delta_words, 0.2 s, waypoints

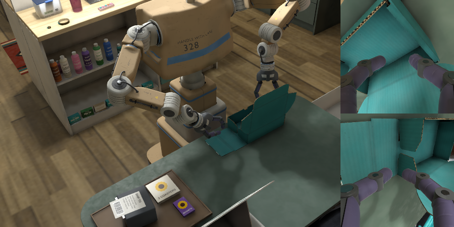R 110 1107 1209, 63 69 36, 60 -72 35, 12, tips 0 -15 146, 0 14 147. L 334 1095 1361, -1 94 -33, 99 -3 -11, 30, tips 0 24 147, 0 -23 147. Base. Camera 1196, -6 64 77, 100 9 0

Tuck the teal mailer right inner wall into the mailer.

R left 40 down 40 near 20 tipnear 1 cw 1t500500500 L left 10 down 5 near 10 tipnear 1 cw 17 tipright 3 open 2t500502500i500498500 B500500500
